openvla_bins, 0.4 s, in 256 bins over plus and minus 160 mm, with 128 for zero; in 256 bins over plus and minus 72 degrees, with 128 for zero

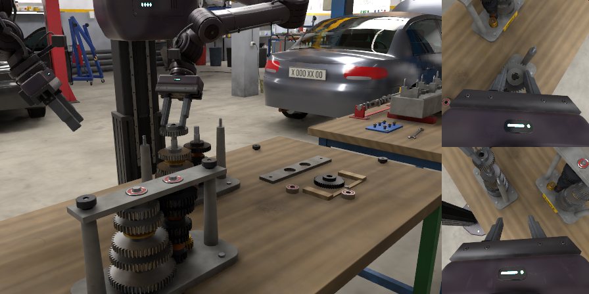R -311 -55 870, 56 74 36, 24 27 -93, 53. L -118 -61 1013, -14 95 -27, -96 -6 27, 37. Base. Camera 439, -1 -96 -29

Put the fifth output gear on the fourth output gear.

128 128 128 128 128 128 124 128 149 134 128 128 128 0 128 128 128
